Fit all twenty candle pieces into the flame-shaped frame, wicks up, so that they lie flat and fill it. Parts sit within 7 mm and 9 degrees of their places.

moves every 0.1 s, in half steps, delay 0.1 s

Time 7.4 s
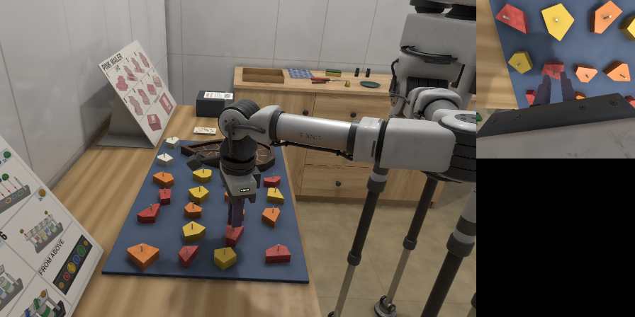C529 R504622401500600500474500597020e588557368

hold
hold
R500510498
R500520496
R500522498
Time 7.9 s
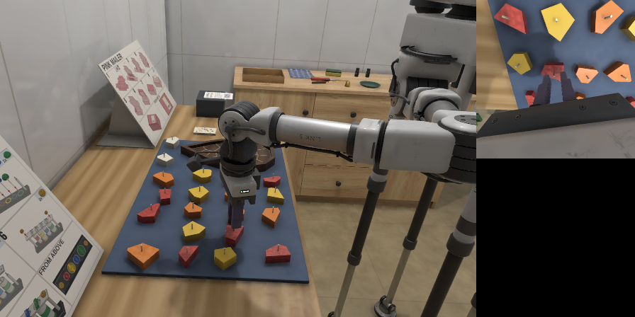C529 R504623401500600500474500597020e588557368

R500516500
R500508500
hold
hold
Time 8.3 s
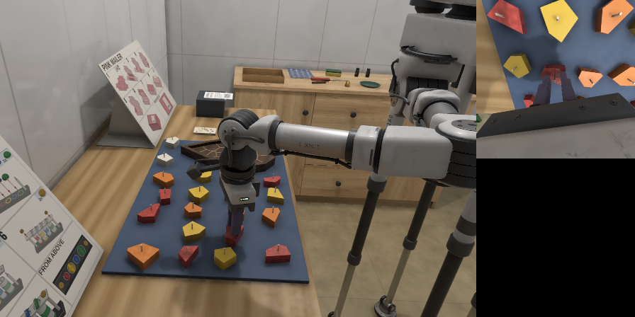C529 R504626401500600500474500597020e588559368

R500500500500500500480
hold
hold
hold
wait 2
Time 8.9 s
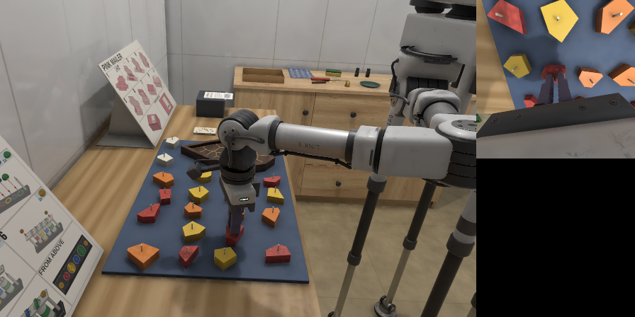C529 R504626401500600500474500597003e588559368

hold
hold
R500484500
R500468502
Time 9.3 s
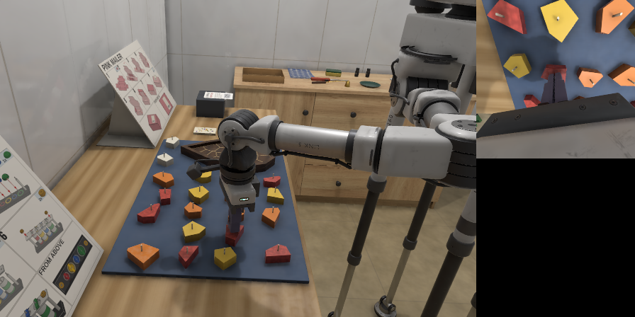C529 R504626401500600500474500597001e588559368

R498448508500494500500
R495438518500486500500
R488444540500472500500
R480460563500454498500
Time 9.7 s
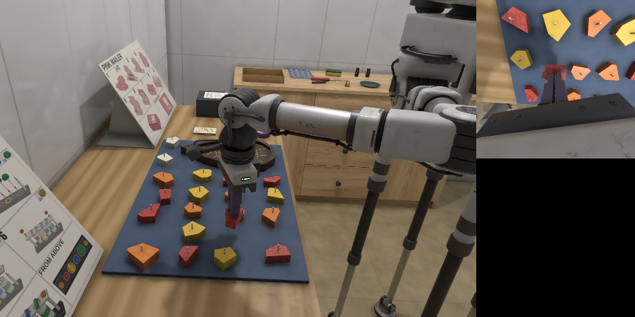C529 R503615404499600500467500594002e587554369

R471476589500434498500
R466486611500420500500
R465496621500414500500
R465500621500412500500
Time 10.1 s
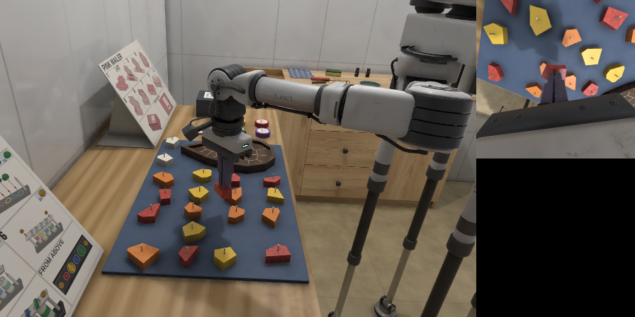C529 R496610424500600499425500566002e575548374

R464500619502410500500
R464500619502410500500
R466500619500410500500
R464500619500410500500
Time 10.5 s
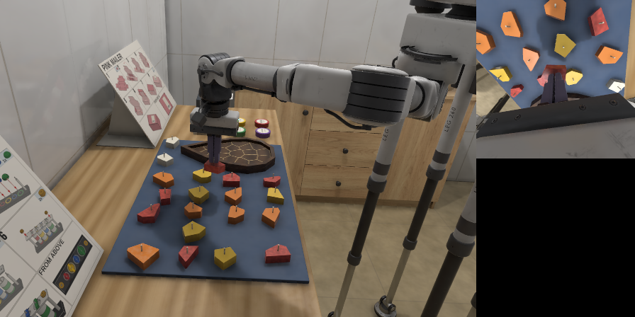C529 R489610450500600500400500506002e556544386

R465500621500410500500
R465500621500412500500
R464500619500412500500
R464502615500414500500
